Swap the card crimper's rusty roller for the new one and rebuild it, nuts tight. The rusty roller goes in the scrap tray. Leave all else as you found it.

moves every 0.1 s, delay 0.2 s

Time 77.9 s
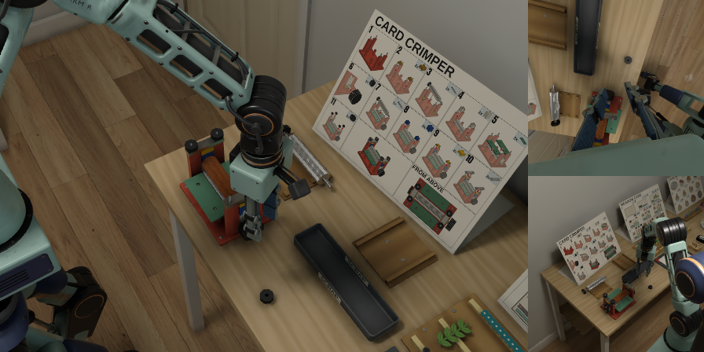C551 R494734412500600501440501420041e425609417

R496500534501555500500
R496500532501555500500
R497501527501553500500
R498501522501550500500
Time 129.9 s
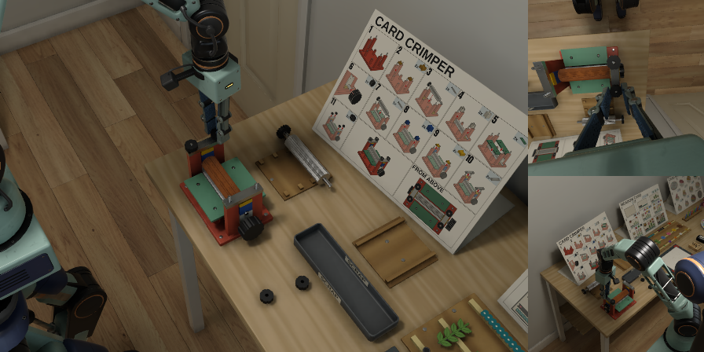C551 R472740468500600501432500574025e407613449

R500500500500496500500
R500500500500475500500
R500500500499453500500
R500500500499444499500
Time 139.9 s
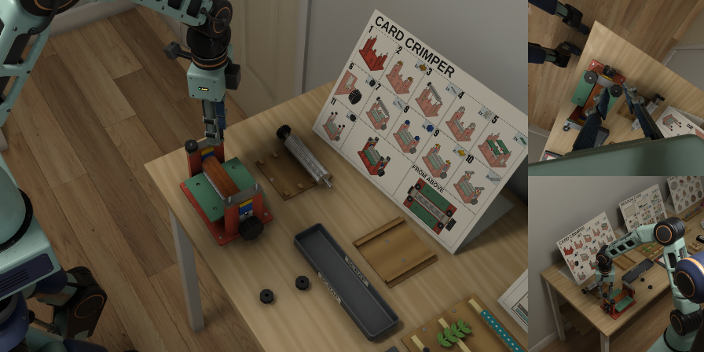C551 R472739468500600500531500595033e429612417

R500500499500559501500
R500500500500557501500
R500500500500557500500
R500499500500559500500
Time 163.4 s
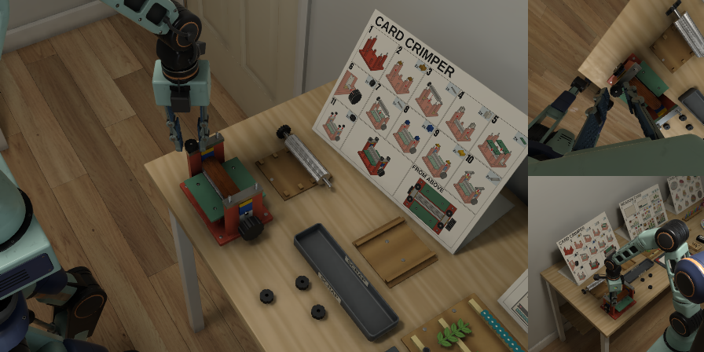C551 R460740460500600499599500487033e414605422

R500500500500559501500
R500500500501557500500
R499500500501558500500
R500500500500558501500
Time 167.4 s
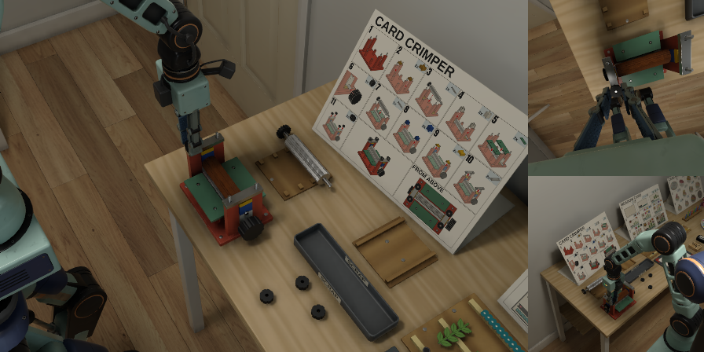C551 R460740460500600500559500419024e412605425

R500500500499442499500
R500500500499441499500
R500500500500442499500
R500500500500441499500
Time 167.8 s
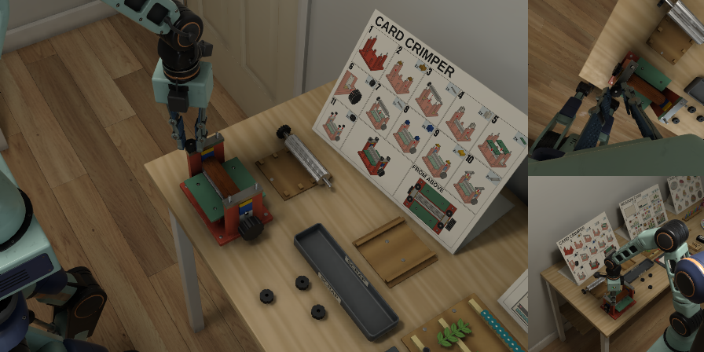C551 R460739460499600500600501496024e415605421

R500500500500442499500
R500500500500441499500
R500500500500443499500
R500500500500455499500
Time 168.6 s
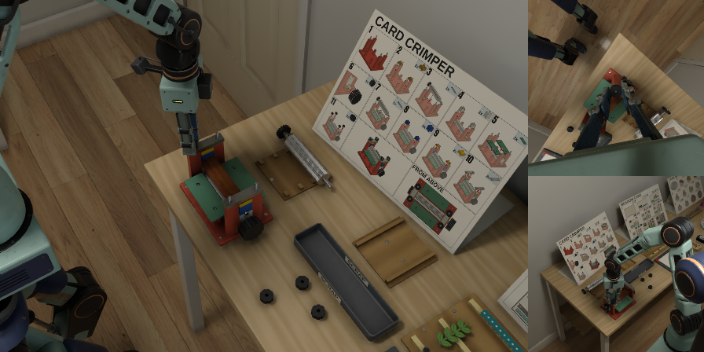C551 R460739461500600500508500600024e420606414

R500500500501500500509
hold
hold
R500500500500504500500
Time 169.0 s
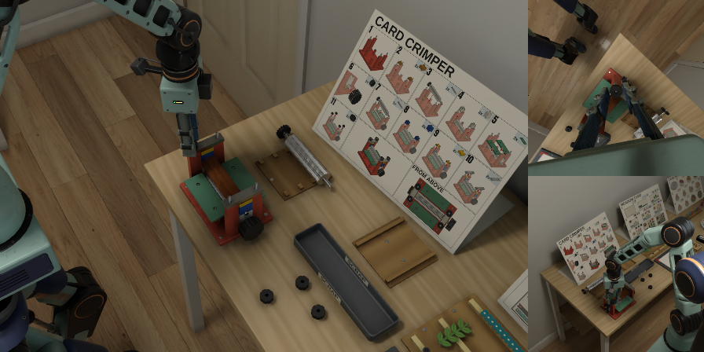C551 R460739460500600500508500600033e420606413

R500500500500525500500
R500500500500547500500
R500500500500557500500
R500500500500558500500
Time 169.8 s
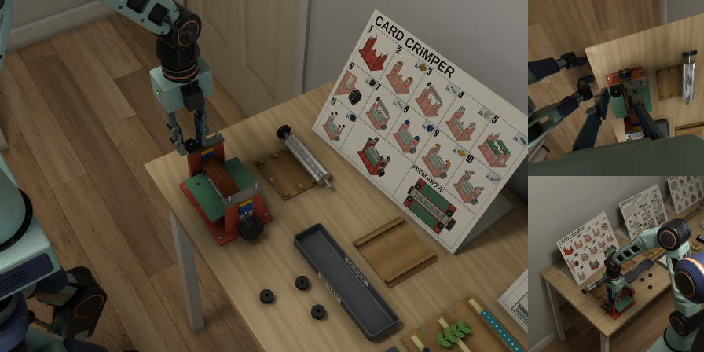C551 R460739460500600500590500543033e416605419

R500499500500559501500
R500500500500559501500
R500501500500558500500
R500501500500558500500
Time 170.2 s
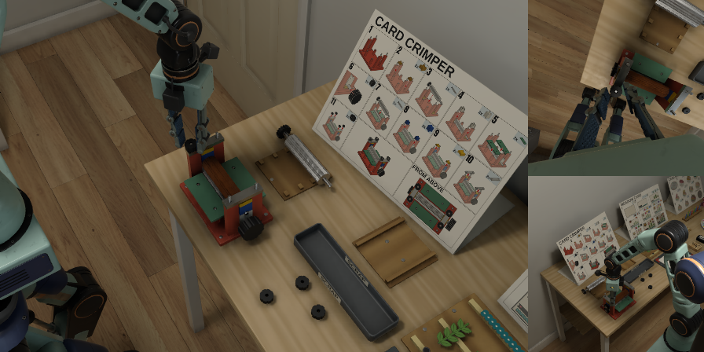C551 R460739460500600500590500456033e413605423

R499500500501557500500
R500500500501559500500
R500500500500558501500
R500500500500559501500
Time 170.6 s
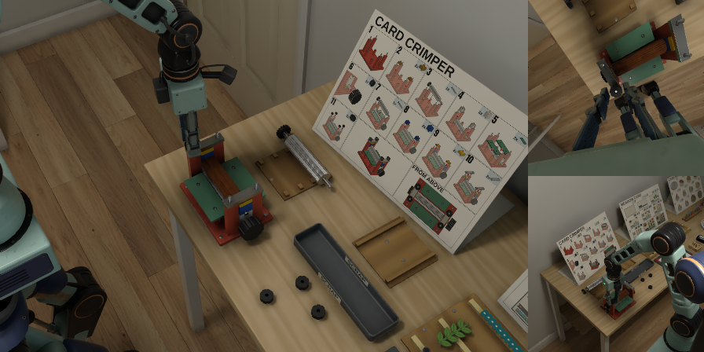C551 R460739460500600500522500402033e410604426

R500500500500558500500
R500500500500558500500
R500500500501558500500
R500500500501559500500
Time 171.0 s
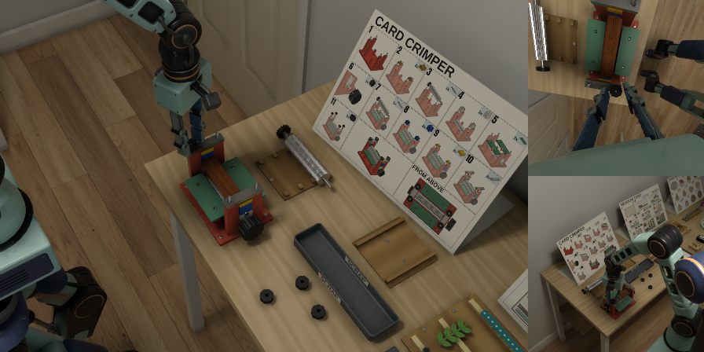C551 R460739460500600500437500422033e408605430

R500500500500558501500
R500500500500558501500
R500500500500558500500
R499500500500554500467
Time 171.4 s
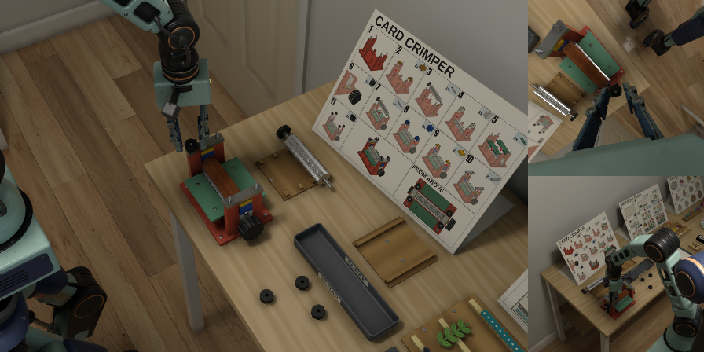C551 R460739460500600500400500500033e405605434

R500500501500533500500
R500500500500511500500
hold
hold
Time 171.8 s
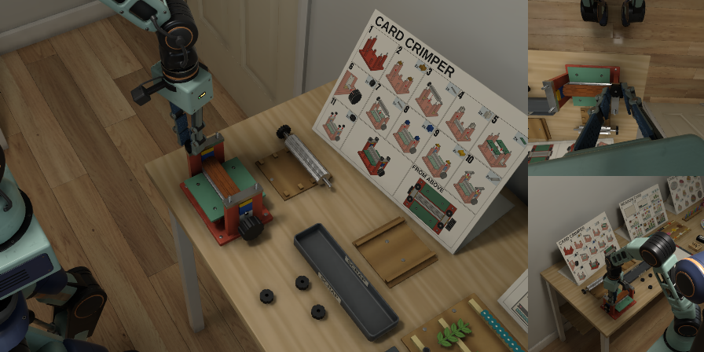C551 R460739460500600500426500567025e402606439

hold
R500500500500495500500
R500500500500475500500
R500500500500453500500
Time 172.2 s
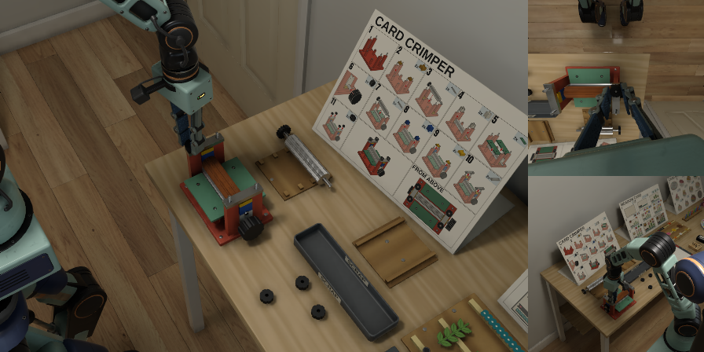C551 R460739460500600500427500568024e402606439

R500500500500444500500
R500500500500441499500
R499500500500442499500
R499500500500441499500
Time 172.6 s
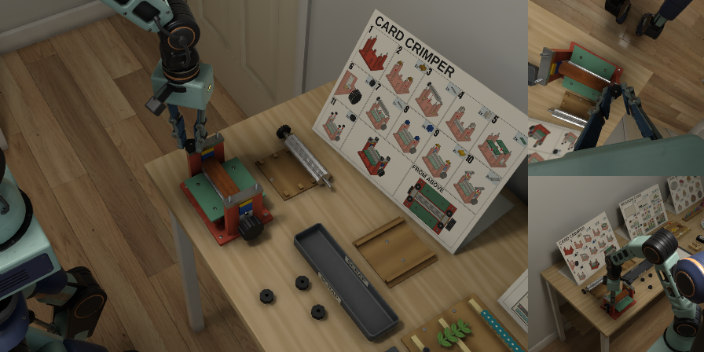C551 R460739460500600500401499515024e404605435

R499500500500442499500
R500500500500441499500
R500500500500442499500
R500500500500442499500
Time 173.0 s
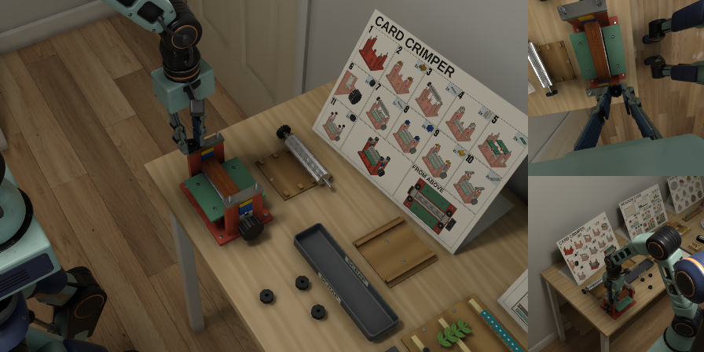C551 R460739460499600500427499432024e407605431

R500500500500442499500
R500500500500442500500
R500500500500441500500
R500500500500441500500
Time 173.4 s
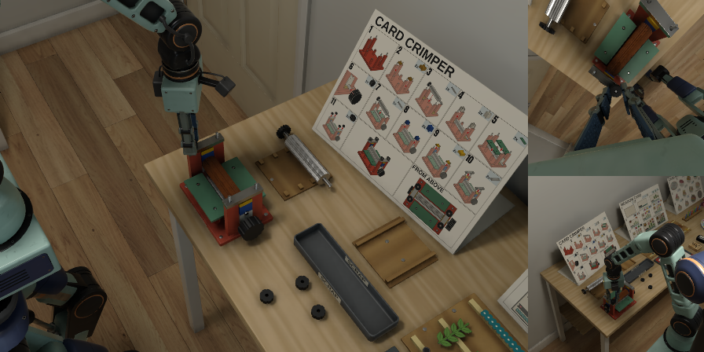C551 R460739460500600500506500400024e410605427

R500500500499441499500
R499500500499442499500
R500500500499441499500
R500500500499441499500
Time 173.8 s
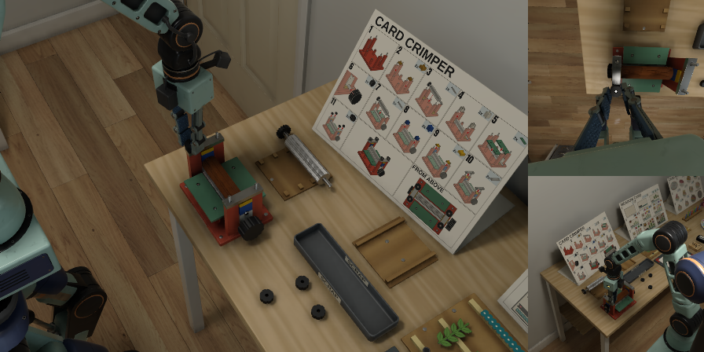C551 R460739460500600500582500442024e413605423

R500500500500442499500
R500500500500441499500
R500500500500441499500
R500500500500442499500
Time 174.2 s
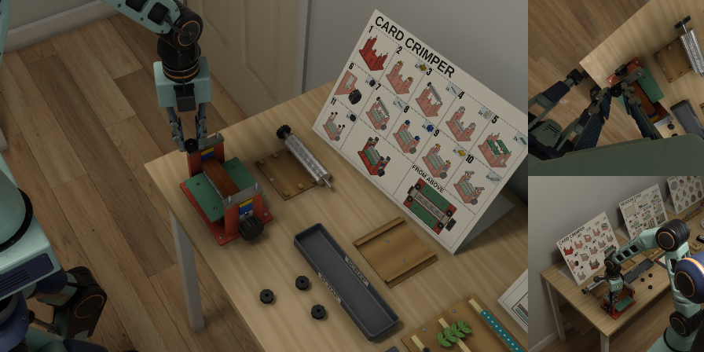C551 R460739460500600500596501528024e416605420

R500500500500442499500
R500500500500445499500
R500500500500467500500
R500500500500490500500
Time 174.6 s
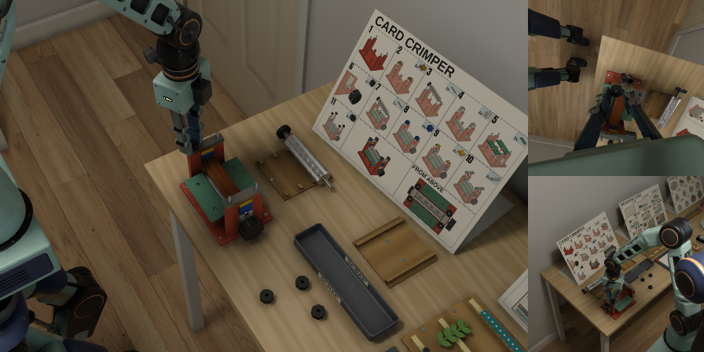C551 R460739461500600500537500593024e419605415

hold
R500500500500500500500
R500500500500500500510
R500500500500500500509
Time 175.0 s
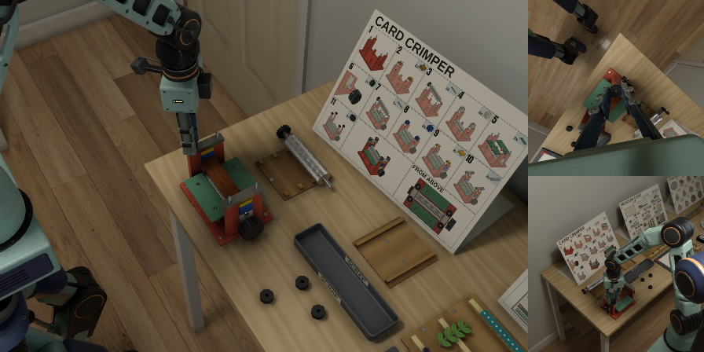C551 R460739461500600500508500600024e420606414

hold
hold
R500500500500504500500
R500500500500524500500
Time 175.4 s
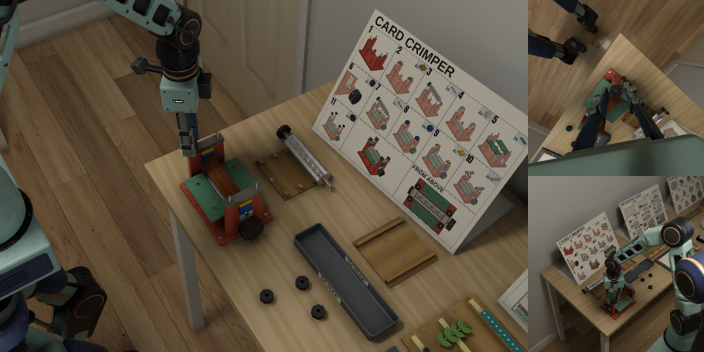C551 R460739461500600500508500600033e420606414

R500500500500546500500
R500500501501556500500
R500500500501557500500
R500500499500557500500
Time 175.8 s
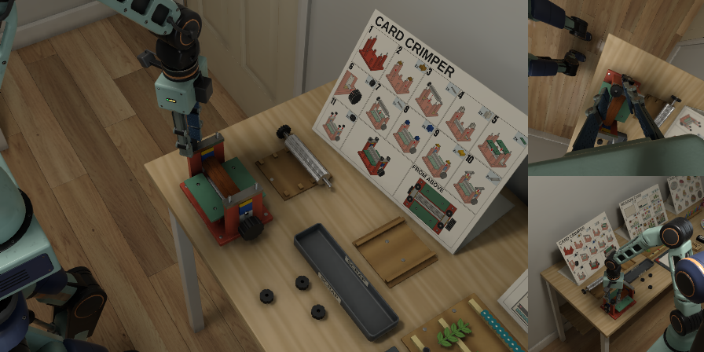C551 R460739460500600500543500590033e418605416

R500500500500558500500
R500500501500558501500
R500500500501558501500
R500500500501557500500
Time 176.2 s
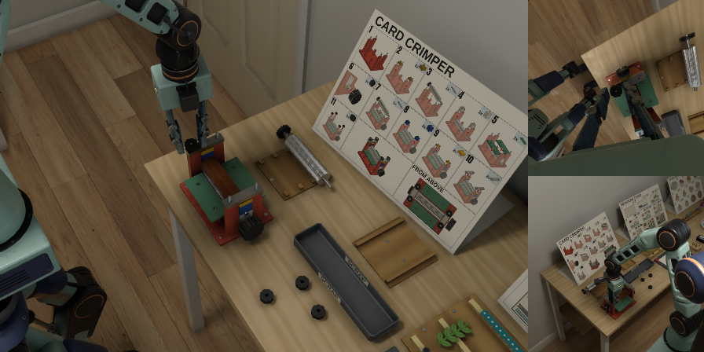C551 R460739460500600500597500524033e415605420

R499499500500557500500
R500500500500556501500
R500500500500557501500
R500500500500558500500
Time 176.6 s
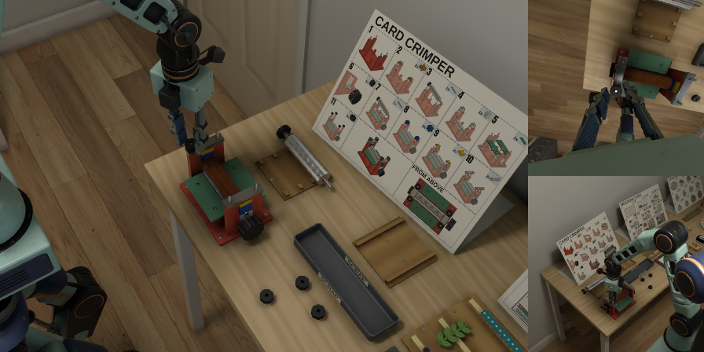C551 R460739460500600500580500440033e412604424

R500500500500557500500
R500500500501557500500
R500500500501558500500
R500500500500557501500
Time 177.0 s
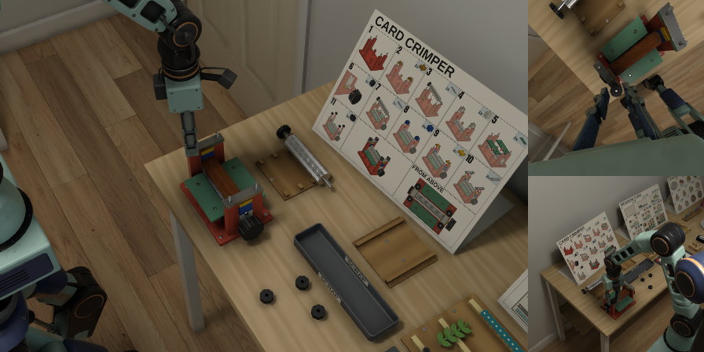C551 R460739460500600500506500400033e410605427

R500501500500558501500
R500501500500558500500
R499500500500556500500
R500499500501557500500
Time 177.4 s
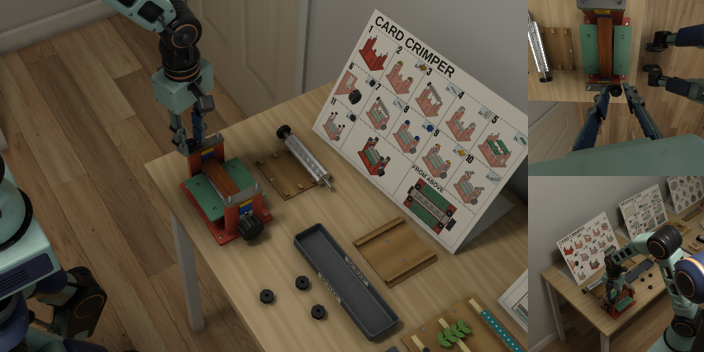C551 R460739460499600500426500433033e407605431

R501500500501553500467
R500500500500534500500
hold
R500500500500501500500
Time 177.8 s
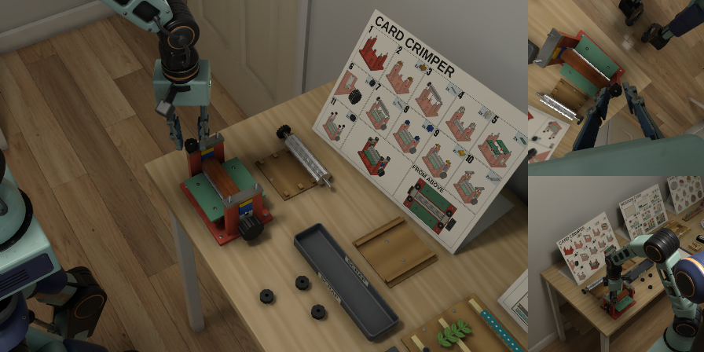C551 R460739460500600501401500511030e404605435

hold
hold
R500500500500496500500
R500500500500476500500
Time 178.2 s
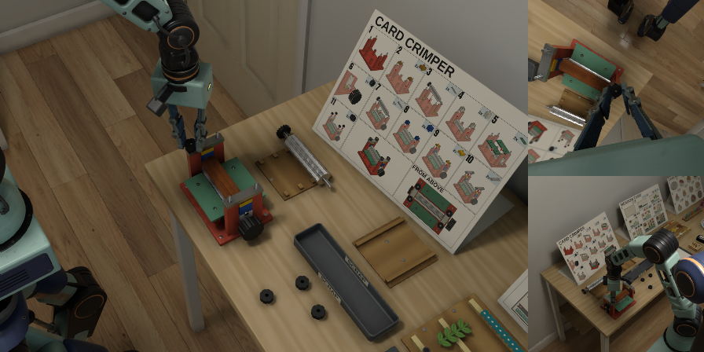C551 R460739460500600500402500521023e404605435

R500500500500454500500
R500500500500444500500
R500500500499443499500
R500500500500442499500
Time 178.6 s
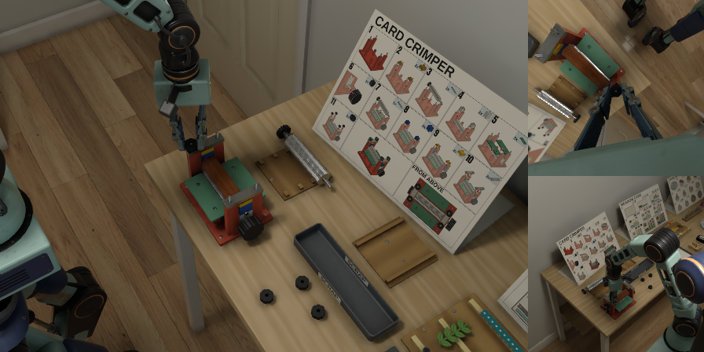C551 R460739460500600501401500484023e405605433

R500499500500443500500
R500499500500442500500
R500499500500443499500
R500499500500443499500
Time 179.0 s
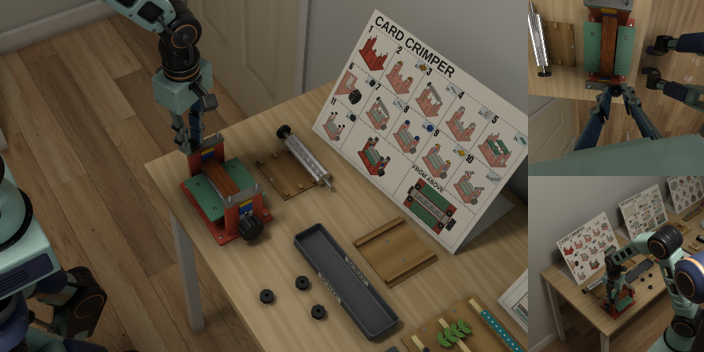C551 R460739460499600500449500414023e408605429

R500499500499442499500
R500499500499443499500
R500499500500443499500
R500499500499441499500
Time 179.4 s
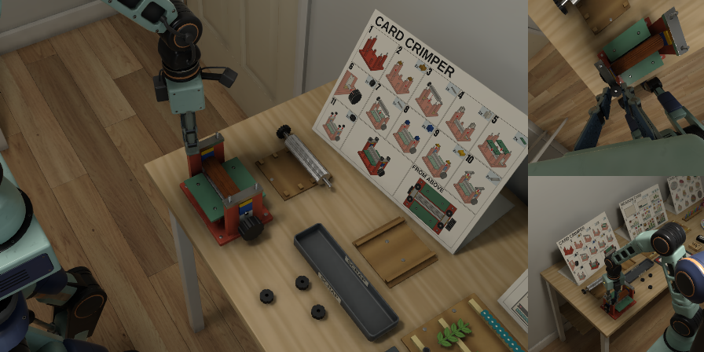C551 R460739460499600500534500406023e411604426

R500499500499442499500
R500499500499443499500
R500499500499443499500
R500499500500441499500
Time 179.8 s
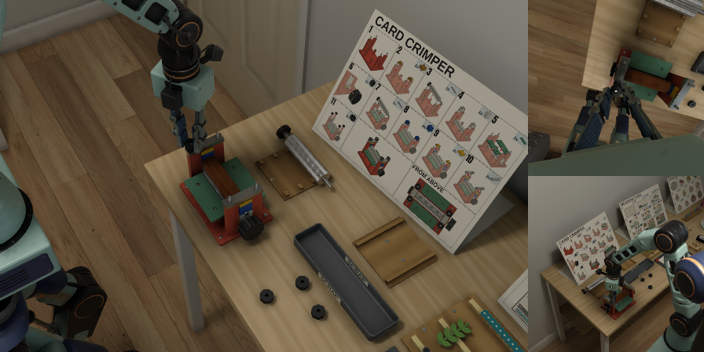C551 R460739460499600500594501467023e413605422

R500499500500443499500
R499499500500442499500
R499498500500443499500
R499498500500442499500
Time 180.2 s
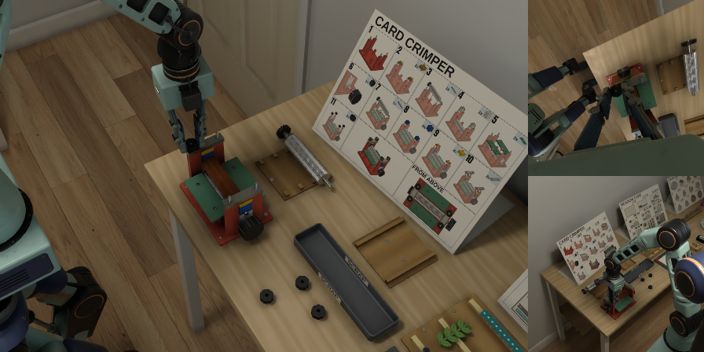C551 R460739460499600500586501551023e416605419

R499498500500446499500
R500500500500467500500
R500501500500489500500
R500501500500498500500
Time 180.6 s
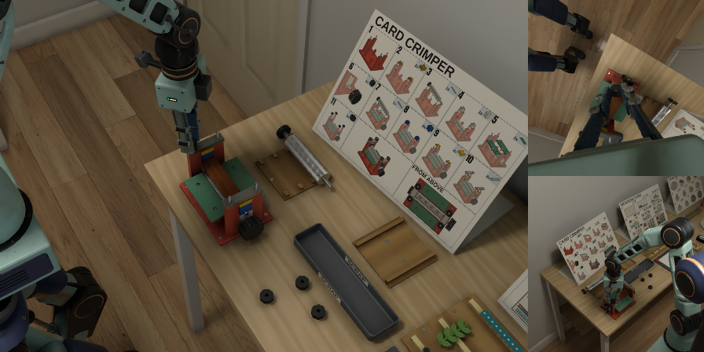C551 R460738460501600500518500598023e418605414

R500500500
hold
R500499500
R500492500
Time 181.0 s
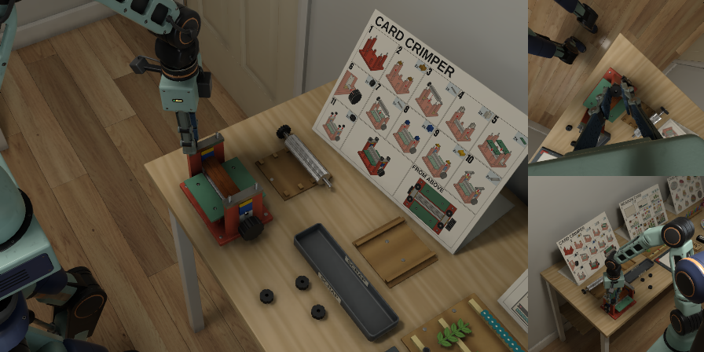C551 R460739461501600500508500600023e419605414

R500486500
R499487500
R500492499500501500500
R504496494500506500500
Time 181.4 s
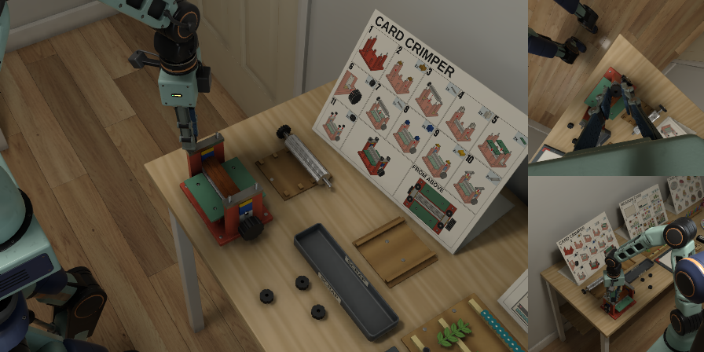C551 R460735461501600500508500600023e417604413

R509499487500512501500
R516500475500522501500
R522500465500532500500
R527500457500539499500
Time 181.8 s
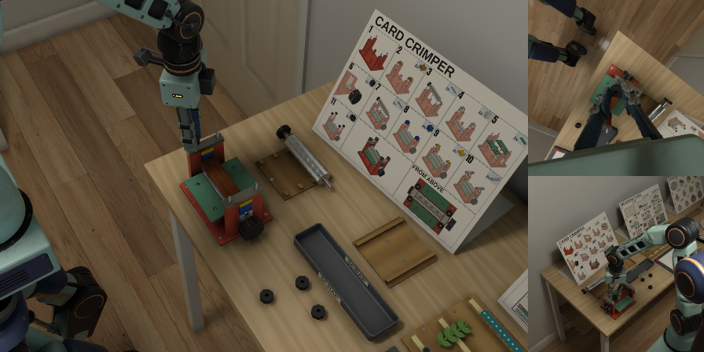C551 R462733457500600500521500598023e415603412

R529500453500543500500
R529500453500544500500
R531500451499545500500
R530500452499544500500
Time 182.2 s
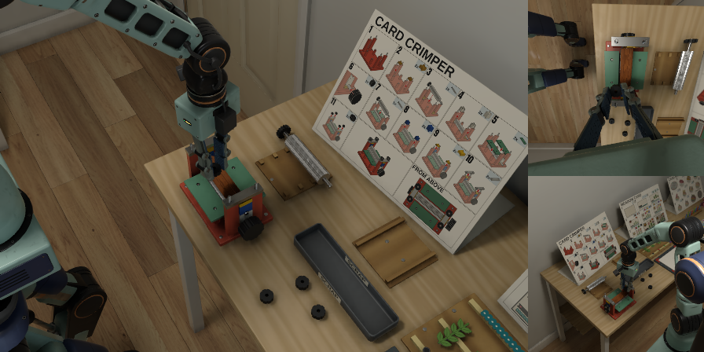C551 R474733437500600500574500567023e416603408

R530500453500543500500
R530499452500544499500
R530501453500544499500
R530508452499544500500
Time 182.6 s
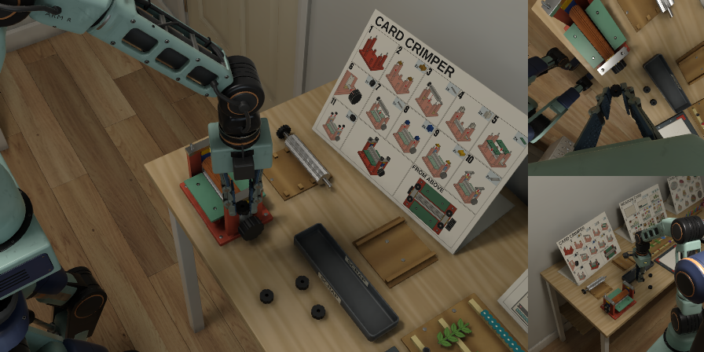C551 R487733416499600500600501506023e421606404

R529518453499543500500
R528529456500541499500
R526537459500538499500
R520541468499529499500
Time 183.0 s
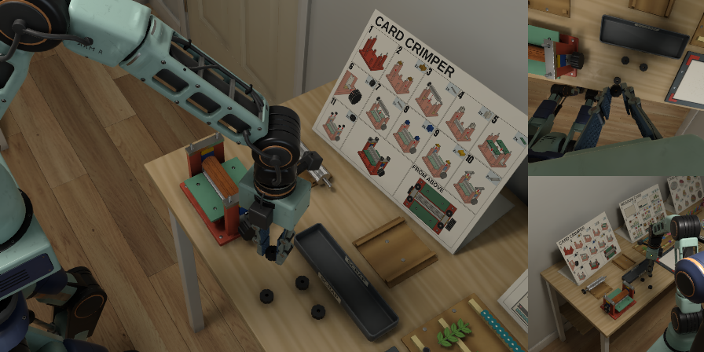C551 R500739395499600500581501442023e431611401

R513541479499519499500
R507539491499509499500
R502537498
R501531501500500499500
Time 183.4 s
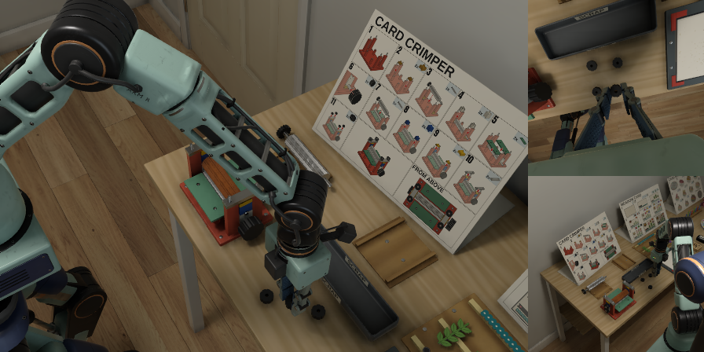C551 R508756382499600500553500415023e445623397

R500523501
R500514500
R499507500
hold
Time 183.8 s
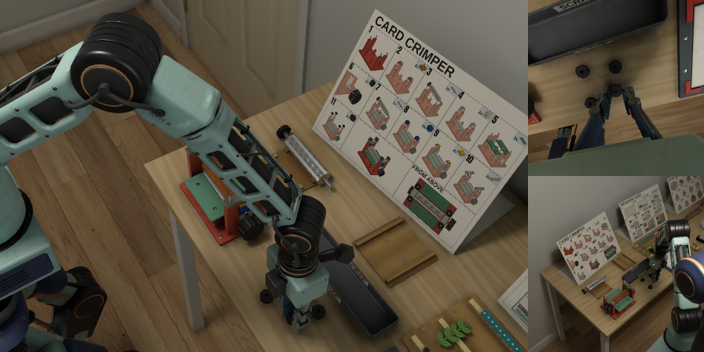C551 R508769382499600500552500415023e452631396

hold
R500500500
hold
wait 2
R500500500500500500514
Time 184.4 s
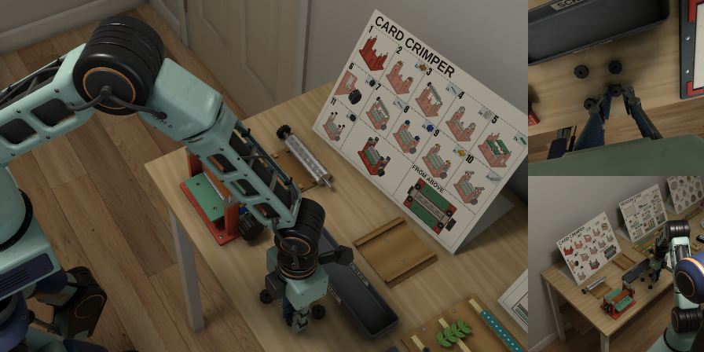C551 R508769382500600500552500415023e453632396

hold
hold
hold
hold
hold
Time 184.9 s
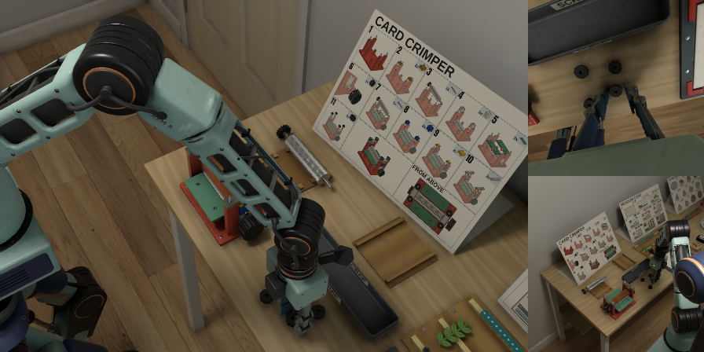C551 R508769382500600500552500415038e453632396

R500492501
R500483501500500500496
R499471500
R499463501
R496459507
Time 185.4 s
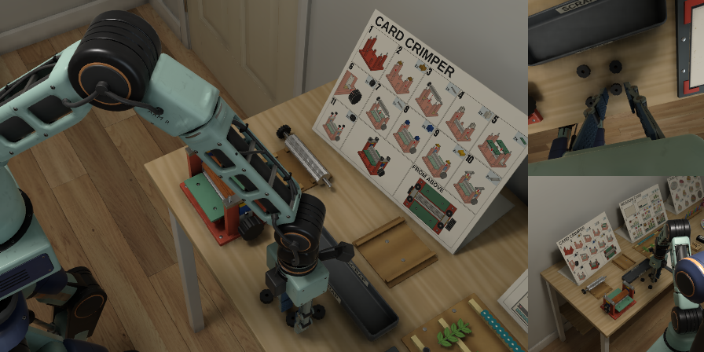C551 R508766382500600500552500415037e451630396

R492460515
R486460527
R480461538
R476469547
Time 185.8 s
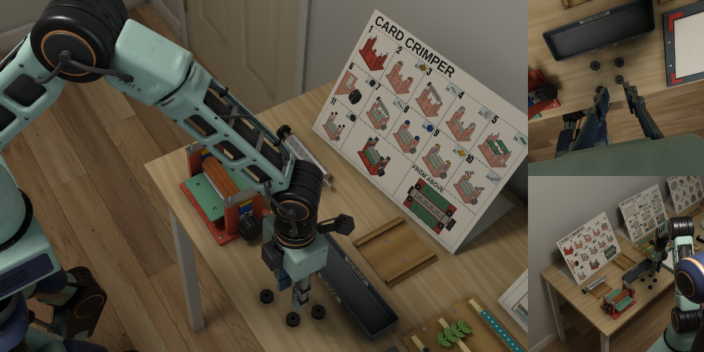C551 R506748386500600500552500415034e441620399

R474481549
R474492550
R473497552
R473500551
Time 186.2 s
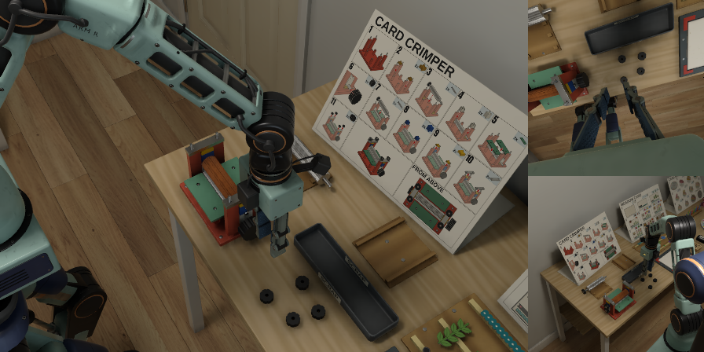C551 R497735404500600499552499415034e428609407

R474501550
R474501552
R474500551
R473500552
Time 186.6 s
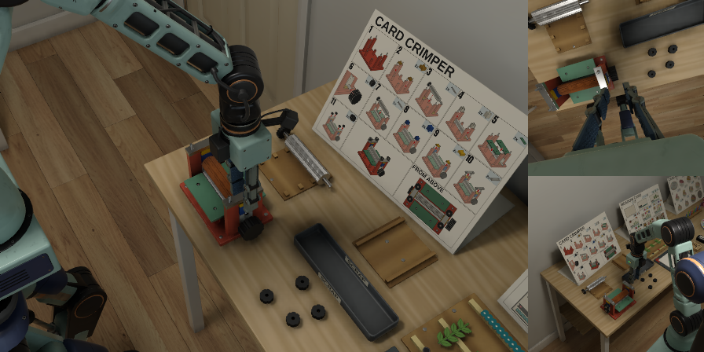C551 R485734427500600499552499415034e420606414

R473500550
R475500547
R478500542
R484500531
